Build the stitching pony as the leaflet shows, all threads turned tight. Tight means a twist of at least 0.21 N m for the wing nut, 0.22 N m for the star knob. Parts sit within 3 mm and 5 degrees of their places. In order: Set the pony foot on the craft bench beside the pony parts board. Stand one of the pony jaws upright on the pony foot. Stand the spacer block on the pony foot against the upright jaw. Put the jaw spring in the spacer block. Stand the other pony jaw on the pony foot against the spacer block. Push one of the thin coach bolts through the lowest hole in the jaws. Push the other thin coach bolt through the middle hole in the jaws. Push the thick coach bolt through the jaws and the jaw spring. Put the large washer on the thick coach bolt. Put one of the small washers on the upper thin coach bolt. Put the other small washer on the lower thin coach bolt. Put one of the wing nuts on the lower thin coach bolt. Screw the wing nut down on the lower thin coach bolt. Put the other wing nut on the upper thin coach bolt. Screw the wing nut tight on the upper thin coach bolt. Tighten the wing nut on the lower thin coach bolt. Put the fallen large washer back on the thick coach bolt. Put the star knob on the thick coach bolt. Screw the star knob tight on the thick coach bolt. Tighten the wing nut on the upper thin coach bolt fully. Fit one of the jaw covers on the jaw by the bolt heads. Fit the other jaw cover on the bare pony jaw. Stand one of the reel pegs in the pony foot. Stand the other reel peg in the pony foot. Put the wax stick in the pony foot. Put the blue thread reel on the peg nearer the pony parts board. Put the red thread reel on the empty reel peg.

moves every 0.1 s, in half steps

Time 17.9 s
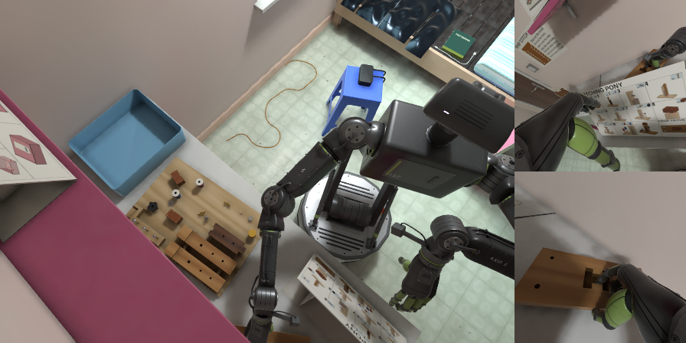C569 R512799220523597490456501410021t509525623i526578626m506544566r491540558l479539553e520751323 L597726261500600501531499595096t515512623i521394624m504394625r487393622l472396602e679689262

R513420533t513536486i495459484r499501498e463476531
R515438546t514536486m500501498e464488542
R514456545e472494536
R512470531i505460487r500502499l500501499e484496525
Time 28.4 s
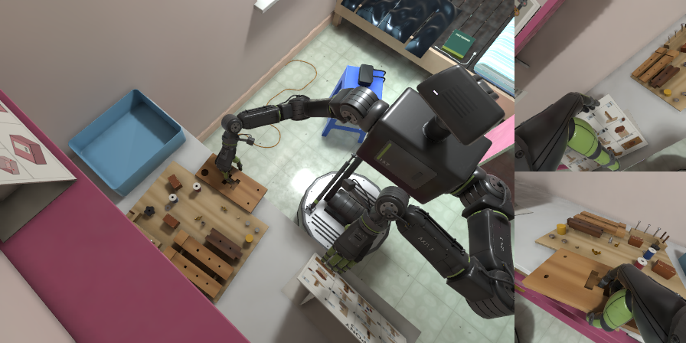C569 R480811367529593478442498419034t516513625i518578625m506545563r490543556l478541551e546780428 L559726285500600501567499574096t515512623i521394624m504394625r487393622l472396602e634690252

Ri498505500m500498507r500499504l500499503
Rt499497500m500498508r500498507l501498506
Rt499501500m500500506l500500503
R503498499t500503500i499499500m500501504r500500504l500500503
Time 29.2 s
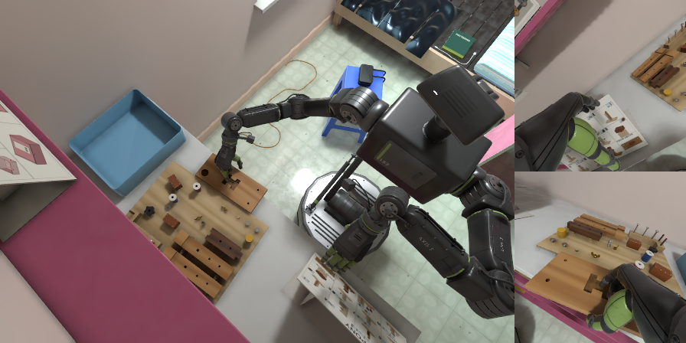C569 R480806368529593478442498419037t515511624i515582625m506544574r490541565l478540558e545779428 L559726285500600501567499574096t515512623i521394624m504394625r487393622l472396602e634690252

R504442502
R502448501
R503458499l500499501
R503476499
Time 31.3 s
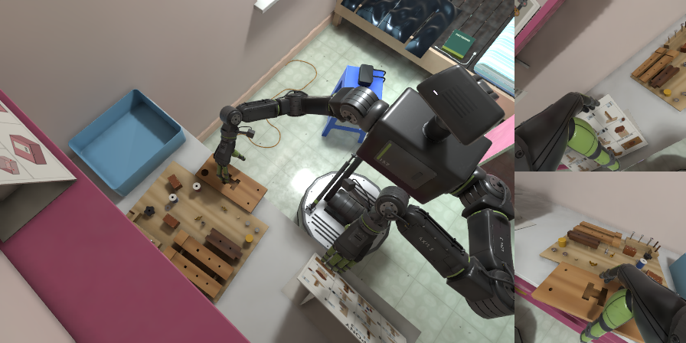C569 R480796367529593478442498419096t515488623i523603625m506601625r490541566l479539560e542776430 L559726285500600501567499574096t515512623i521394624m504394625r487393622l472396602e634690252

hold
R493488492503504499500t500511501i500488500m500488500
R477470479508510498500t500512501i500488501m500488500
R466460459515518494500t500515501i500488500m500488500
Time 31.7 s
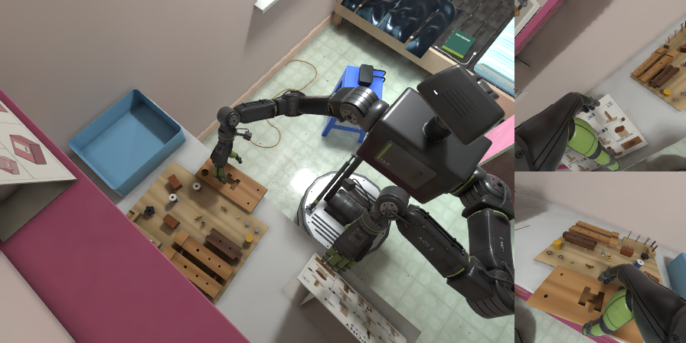C569 R477793364529594480438503422081t515498624i523593626m506594625r490541566l479539560e539774429 L559726285500600501567499574096t515512623i521394624m504394625r487393622l472396602e634690252

R460458435515524492500t500512500i500490500m500488500
R461462417513526493500t500505501i500498500m500497500e440474438
R467468409507528495500t500517500i500492500m500491499r500500498l500501498
R469476406502528496500t500503500i500500499m500499500r500500501l501500500
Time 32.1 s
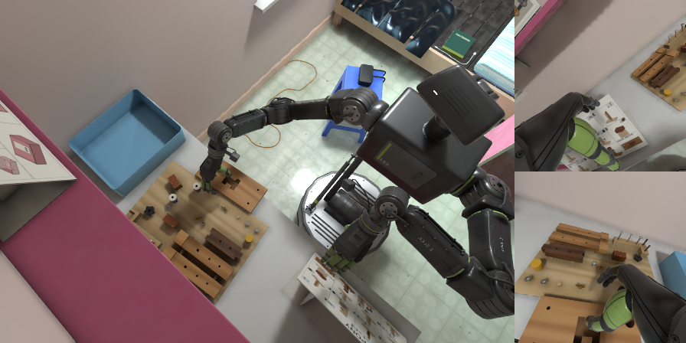C569 R468786347531593482424513436059t515512625i523586626m506585625r490541565l478539559e526768417 L559726285500600501567499574096t515512623i521394624m504394625r487393622l472396602e634690252

R466482407498528499500t501517499i500492500m500491499r500500499l500500499
R466490408493528501500t500498499i500499500m500499500r500500501l500500501
R463498409489528503500t500496499
R462510411487528507500t499492500
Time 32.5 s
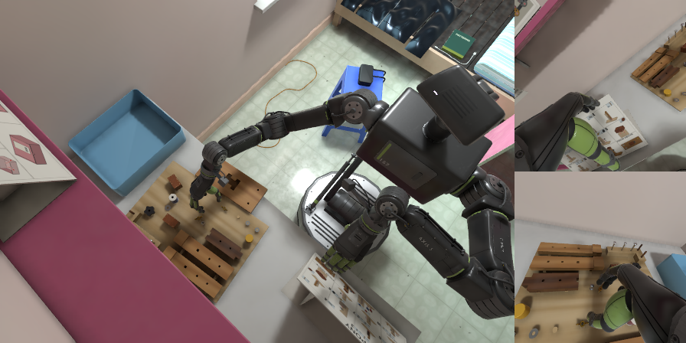C569 R459785327526592472413510453055t515513624i523583625m506583625r490541566l478539559e521767400 L559726285500600501567499574096t515512623i521394624m504394625r487393622l472396602e634690252

R465522413486528508500
R473528424488522509500
R481526439491516509500
R489518462493510508500
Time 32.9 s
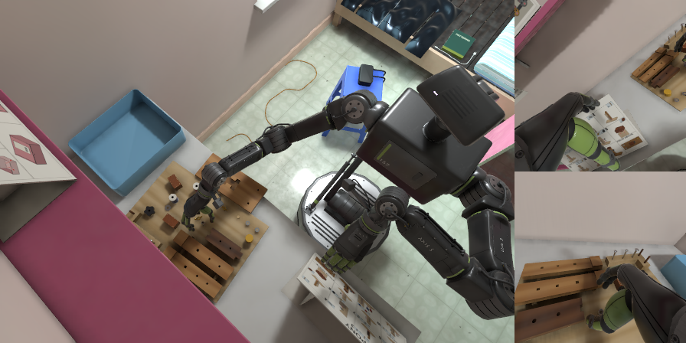C569 R453791311516591462406502466058t515510624i523583625m506583625r490541566l478539560e522769388 L559726285500600501567499574096t515512623i521394624m504394625r487393622l472396602e634689252

R497508485
R504502497499502502500
hold
hold
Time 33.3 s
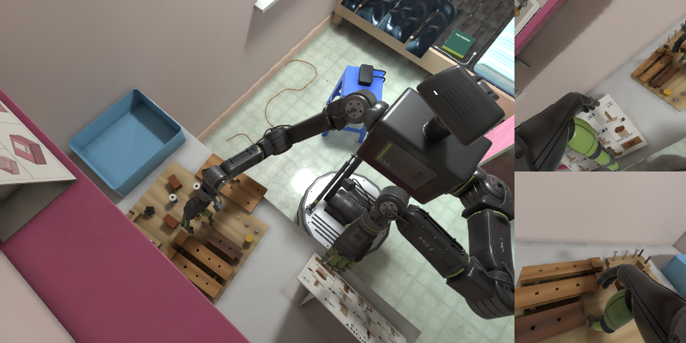C569 R452791310514591461406501467058t515510624i523583625m506583625r490541566l478539560e523770386 L559726285500600501567499574096t515512623i521394624m504394625r487393622l472396602e634689252

B499498501
B498493505
B496486512
B493478518
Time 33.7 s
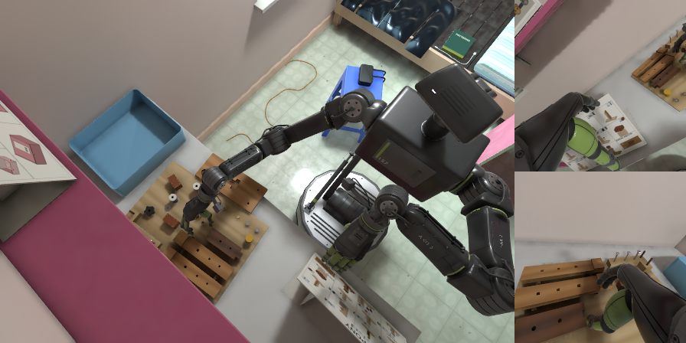C569 R452791309515591461407500465058t515510624i523583625m506583625r490541566l478539560e521770387 L559726286500600501565499576096t515512623i521394624m504394625r487393622l472396602e634689255

B491471524
B490464529
B488457535
B486452539
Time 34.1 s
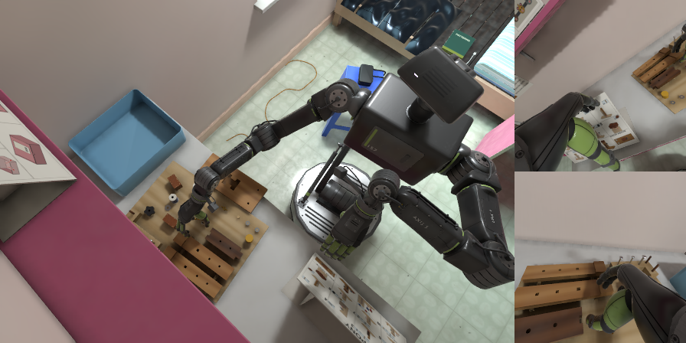C569 R448791307519591463410500456058t515510624i523583625m506583625r490541566l478539560e511770391 L557726295500600501558499582096t515512623i521394624m504394625r487393622l472396602e635689269

B485448543
B485444546
B484440549
B483438550
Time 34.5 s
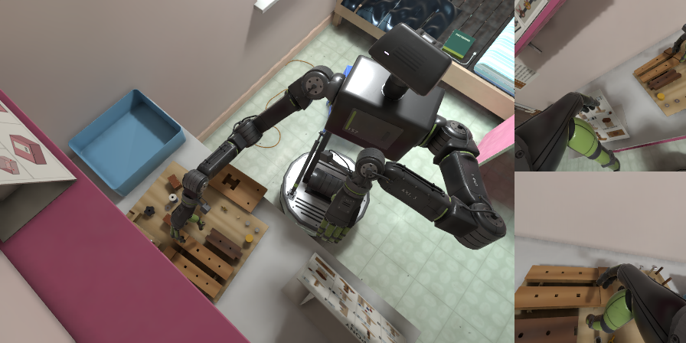C569 R443791303524591466417501444058t515510624i523583625m506583625r490541566l478539560e494770394 L553726306499600501546499589096t515512623i521394624m504394625r487393622l472396602e634689291

B483437550
B483437551
B484438551
B484439550
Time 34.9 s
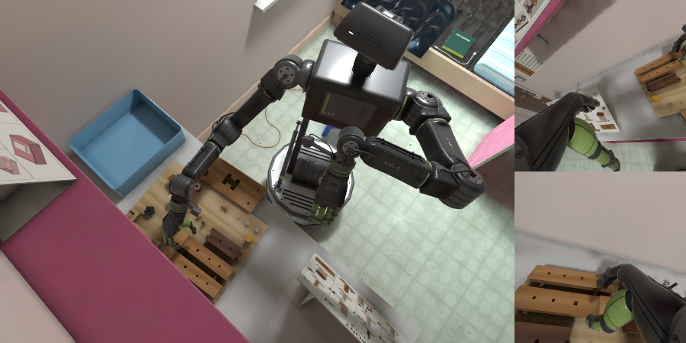C569 R438791298529591470427501432058t515510624i523583625m506583625r490541566l478539560e475770396 L546726318499600501531500595096t515512623i521394624m504394625r487393622l472396602e629690315

B484442547
B485446544
B487450541
B488455537
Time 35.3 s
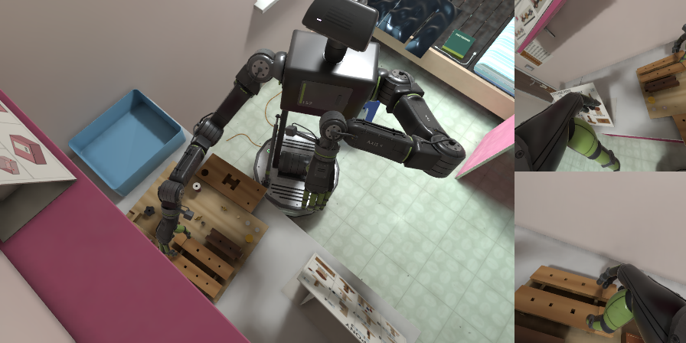C569 R435791293533591474437501423058t515510624i523583625m506583625r490541566l478539560e458770395 L539726327499600501519500598096t515512623i521394624m504394625r487393622l472396602e621690336

B489461532
B490467527
B492475521
B494482515
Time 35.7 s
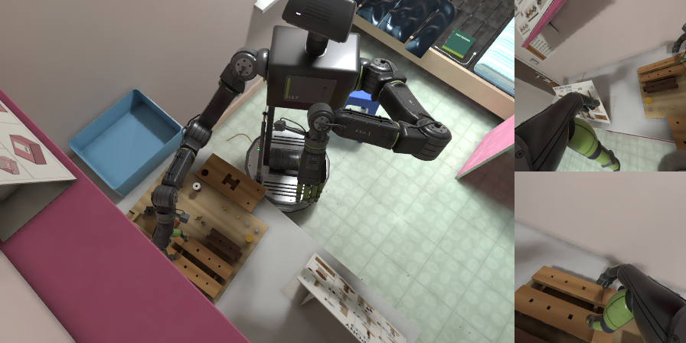C569 R433792290535591476443501418058t515510624i523583625m506583625r490541566l478539560e448770393 L534726332500600501511499599096t515512623i521394624m504394625r487393622l472396602e616690348

B497489509
hold
hold
hold
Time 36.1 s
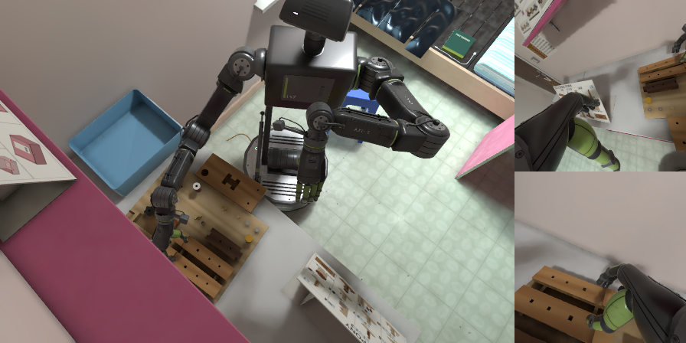C569 R434792289535591477443501418058t515510624i523583625m506583625r490541566l478539560e446770393 L535726332499600501510499599096t515512623i521394624m504394625r487393622l472396602e614690350

hold
hold
hold
hold
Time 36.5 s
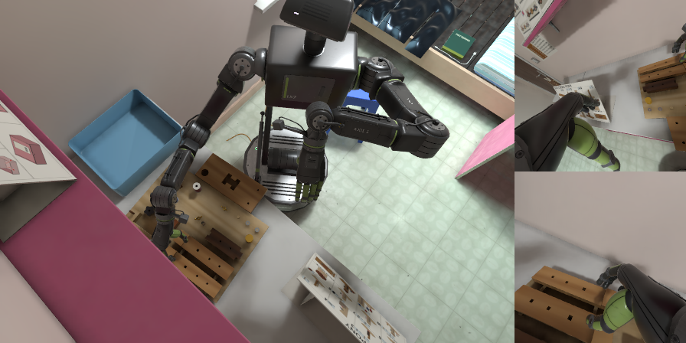C569 R433792290535591477443501418058t515510624i523583625m506583625r490541566l478539560e446770393 L534726332499600501510499599096t515512623i521394624m504394625r487393622l472396602e614689350

hold
R503510479
R504524456503500501500
R504530452501500502500
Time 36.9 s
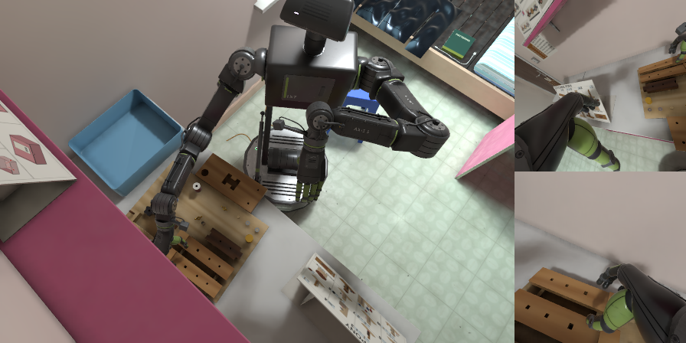C569 R433795284535591478443502418058t515510624i523583625m506583625r490541566l478539560e448768388 L534726332499600501510499599096t515512623i521394624m504394625r487393622l472396602e614689350

R503524459
R502512477496502502500 L502498504
R504500494
hold
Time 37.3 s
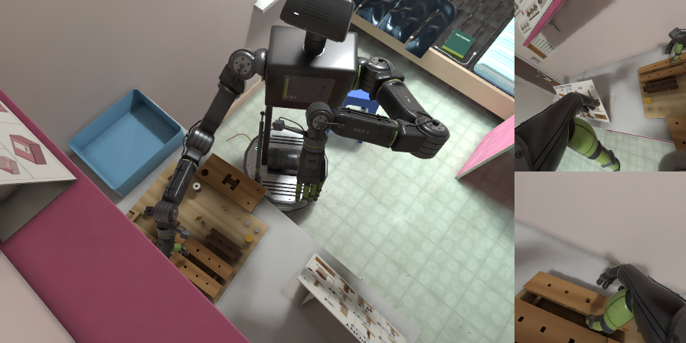C569 R433798279534591476443500418058t515510624i523583625m506583625r490541566l478539560e450766384 L534726332499600501510499599096t515512623i521394624m504394625r487393622l472396602e614689350

hold
R500514500501500497500
R501530497501498497500
R501532497
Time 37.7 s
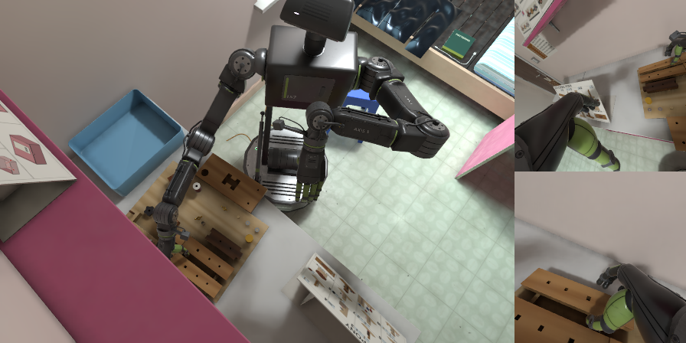C569 R433803279535591477444501417058t515510624i523583625m506583625r490541566l478539560e451766383 L534726332499600501510499599096t515512623i521394624m504394625r487393622l472396602e614689350

R502524499
R501520502
R502518504
R502508504
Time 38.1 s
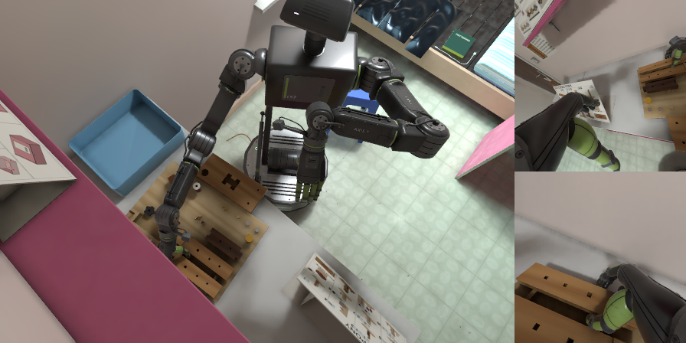C569 R433808279535591477444501417058t515510624i523583625m506583625r490541566l478539560e452766383 L534726332499600501510499599096t515512623i521394624m504394625r487393622l472396602e614689350

hold
hold
Rt500506500i500495500m500495500
hold
Ri500495500
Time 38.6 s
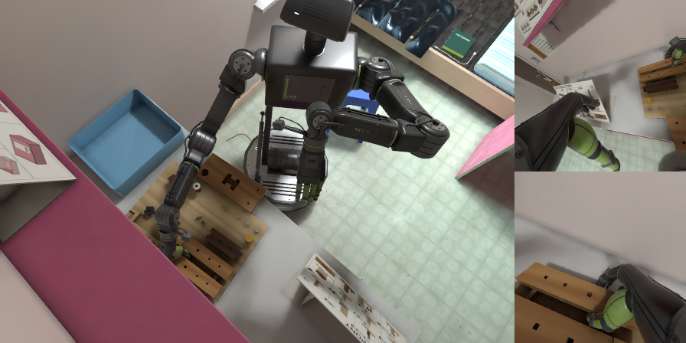C569 R433808279535591477443501418050t515515624i523579625m506579625r490541566l478539560e452766383 L534726332499600501510499599096t515512623i521394624m504394625r487393622l472396602e614689350

Rt500504500i500495500m500495500
Rt500499500i500495500
Rt500500499i500499500m501500500
Rt501515498i499494499m500494499r500500499l501500499
Rt502532493i499487498m500488497r500500497l501500497
Rt503541487i498481495m499482494
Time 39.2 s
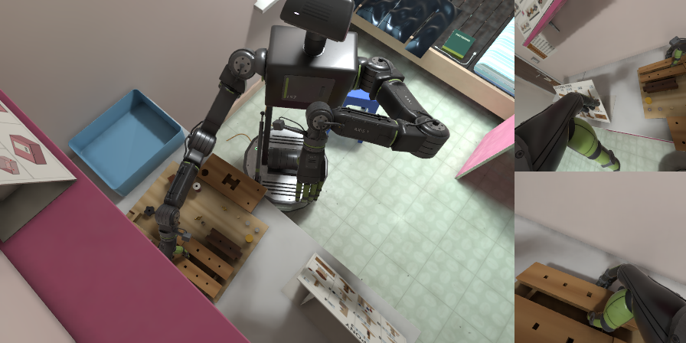C569 R433808279535591477443501418045t515517624i523576625m507577625r490541564l479539558e452766383 L534726332499600501510499599096t515512623i521394624m504394625r487393622l472396602e614689350

R501486502r500500497
R501472502t504540487i498478495m499480494r500500497l501500498
R501450502t504539487l501500498
R502438504497498499500r500500497l500500498
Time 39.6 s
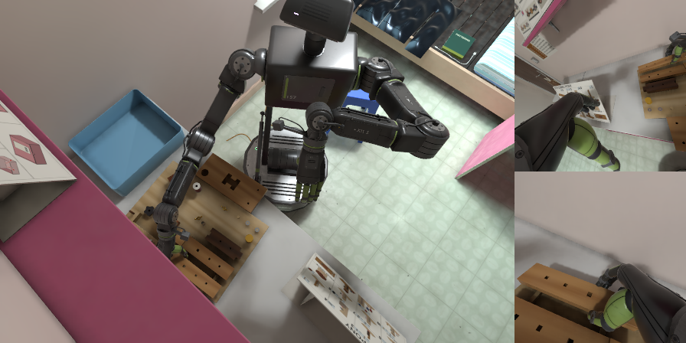C569 R433801279535591477443501418044t515517624i523576625m506576625r490540561l479539555e451766383 L534726332499600501510499599096t515512623i521394624m504394625r487393622l472396602e614689350

R504442514489490496500t504540486r500500497l500500498
R506456526480480496500
R504472531476474496500r500501497l500501498
R504478531473472495500
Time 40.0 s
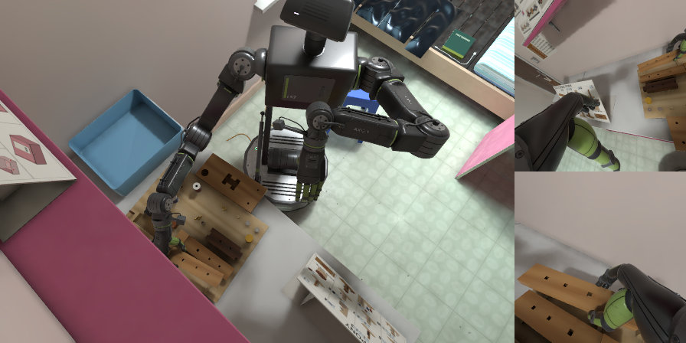C569 R434793284541586470456490411044t515518624i523576625m506576625r490541558l479540553e447768390 L534726332499600501510499599096t515512623i521394624m504394625r487393622l472396602e614689350

R504484531472472493500
R506486532474474492500r499501499l500501499
R506486532475474494500
R508484531475472494500
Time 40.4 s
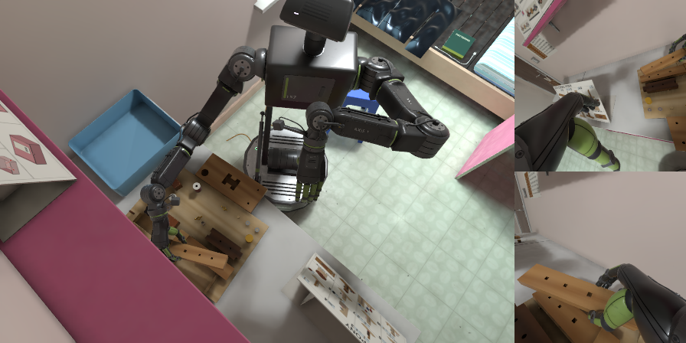C569 R435790290551578464474474407044t515518624i523576625m506576625r490542557l478541552e445773397 L534726332499600501510499599096t515512623i521394624m504394625r487393622l472396602e614689350

R509486533475470494500r500501499l500501499
R509486533476470496500
R511486532476470496500
R513486532478470495500
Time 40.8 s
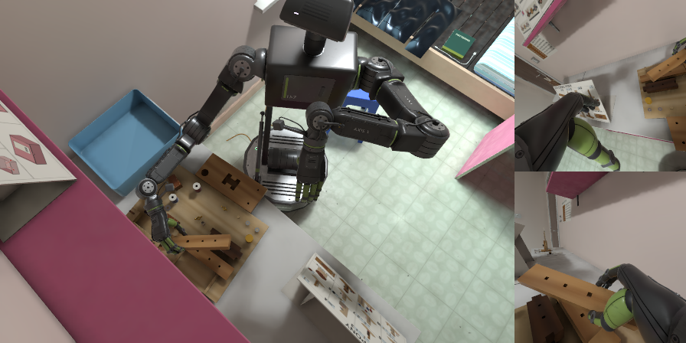C569 R437788297562569463494458410044t515518624i523576625m506576625r490543556l478542551e445774399 L534726332499600501510499599096t515512623i521394624m504394625r487393622l472396602e614689350

R513486532478470495500
R514486533478470495500
R515486533480468496500
R515486533481468498500
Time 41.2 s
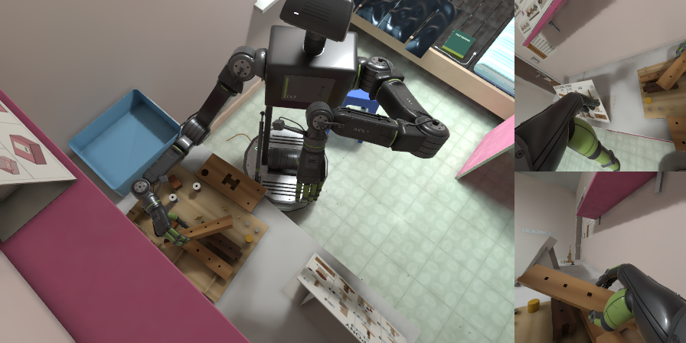C569 R440785303572562468512444418044t514517624i523576625m506576625r490543556l478542551e444772398 L534726332499600501510499599096t515512623i521394624m504394625r487393622l472396602e614689350

R515484533479468499500
R518486533481468498500
R520486533481468498500
R521486534481468498500
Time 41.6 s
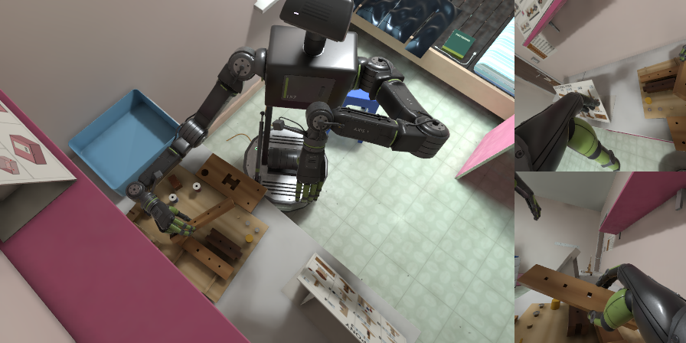C569 R444783310579557477529432433044t514517624i523576625m506576625r490543556l478542551e443768393 L534726332499600501510499599096t515512623i521394624m504394625r487393622l472396602e614689350

R523484534482468500500
R523484534483466501500
R525484535483466501500
R525484535483468501500
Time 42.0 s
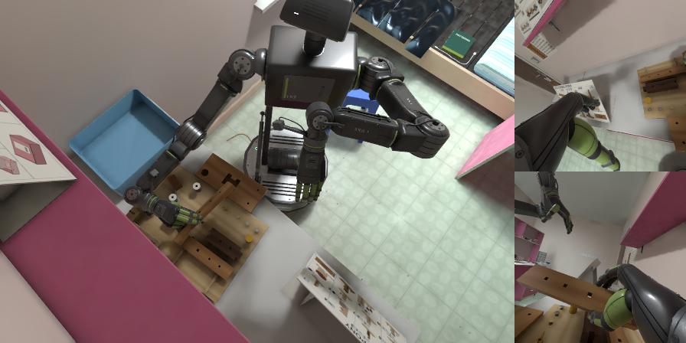C569 R449780318583555489544424452044t514517624i523576625m506576625r490543556l478542551e443763389 L534726332499600501510499599096t515512623i521394624m504394625r487393622l472396602e614689350

R528484535484468503500
R530482535483466506500
R531482534483466506500e489484496
R532482536483468506500e475484512
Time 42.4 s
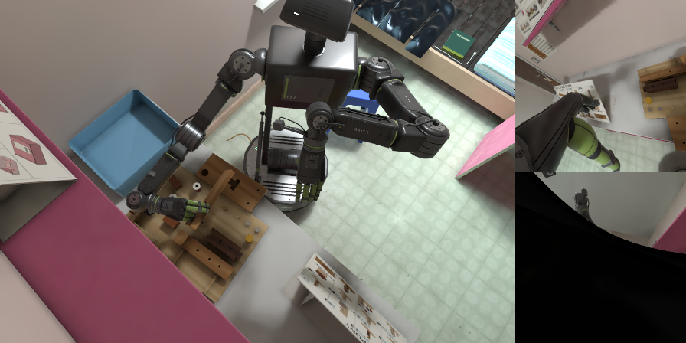C569 R455777325581558502557422474044t514517624i523576625m506576625r490543556l478542551e442761387 L534726332499600501510499599096t515512623i521394624m504394625r487393622l472396602e614690350

R531484538483468506500e473484517
R533482537481468507500e476482514
R535482537482470509500e479486512
R535480537482470509500e484490512
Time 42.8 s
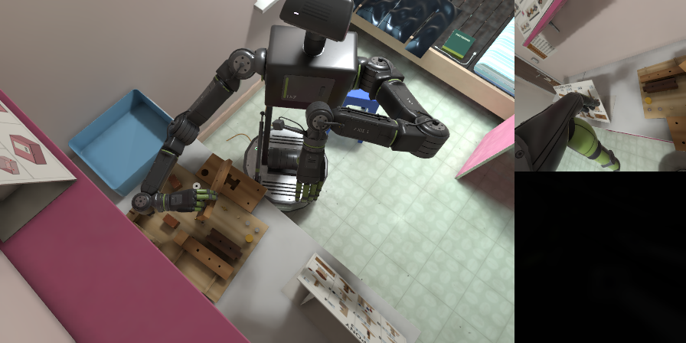C569 R461774333576564512564423500044t514517624i523576625m506576625r490543556l478542551e437758391 L534726332499600501510499599096t515512623i521394624m504394625r487393622l472396602e614689350

R537482536481472511500e487494510
R536480534479474512500t506540486m499480493e490498511
R536480534477474511500e490498511
R537480536476474511500e485492511
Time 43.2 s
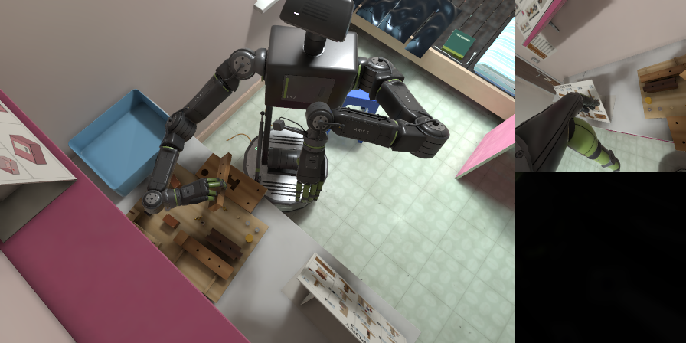C569 R469771340567573515568432526044t516517624i523576625m506576625r490543556l478542551e434757394 L534726332499600501510499599096t515512623i521394624m504394625r487393622l472396602e614690350

R538480533475476512500e482484513
R537480531472480511500e484488514
R536480529471482509500e489494514
R533480527469484508500e491496513
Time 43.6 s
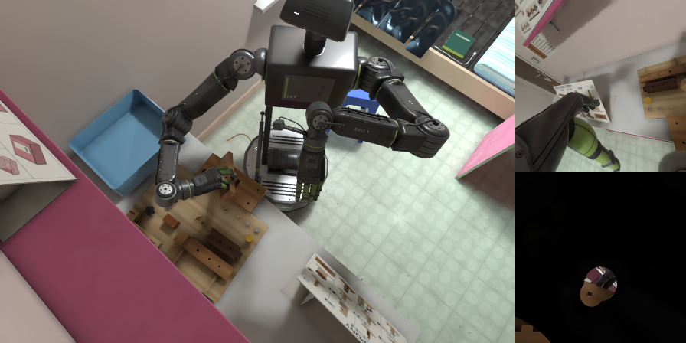C569 R476768346558581509568446549044t516517625i523576626m506576625r490543556l478542551e430755398 L534726332499600501510499599096t515512623i521394624m504394625r487393622l472396602e614689350

R531480523468486506500e491498513
R529482519466488503500e491498513
R523484516464492499500
R519484511464494495500t503540486i499479495
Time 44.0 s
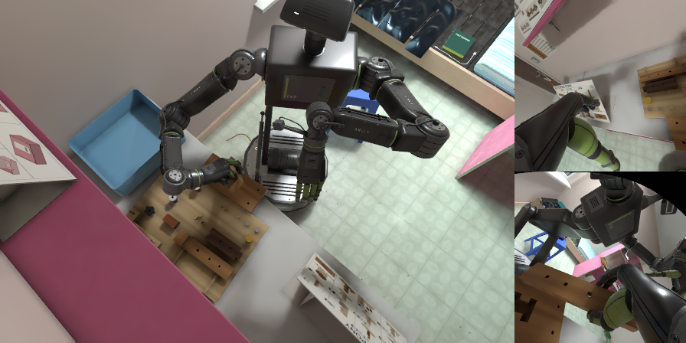C569 R481765349557582491564462567044t516517625i523576626m506576625r490543556l478542551e428754402 L534726332499600501510499599096t515512623i521394624m504394625r487393622l472396602e614689350

R514486507465494492500
R510488502466496489500
R505490497466498485500
R504492494469498481500
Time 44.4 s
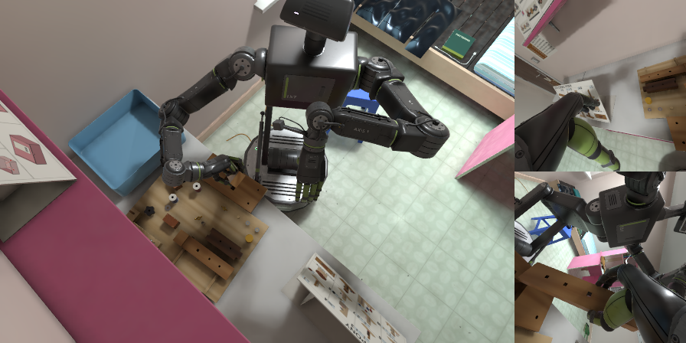C569 R483763348564572473560476576044t516517625i524576626m506576625r490543556l478542551e426756406 L534726332499600501510499599096t515512623i521394624m504394625r487393622l472396602e614689350

R501492493477498484500
R499494494483500488500
R501496497490500494500
hold
